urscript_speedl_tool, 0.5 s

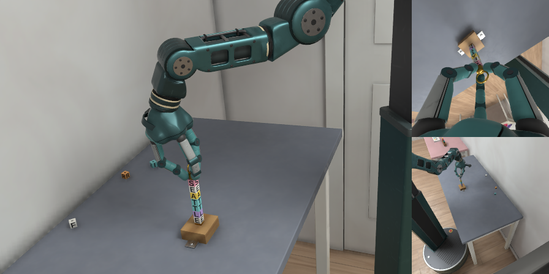R -92 484 852, 26 97 -1, 97 -26 -1, 14, tips 0 -15 154, 13 8 154, -13 8 153. Camera 644, -5 43 90, 99 12 0

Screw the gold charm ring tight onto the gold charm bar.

speedl(in_tool([0.002, 0.002, 0.001, -0.01, -0.50, 1.88]), a=5)
rq_move(255)
set_thumb([0.000, 0.013, -0.007])
set_index([-0.016, -0.009, -0.009])
set_middle([0.015, -0.008, -0.010])
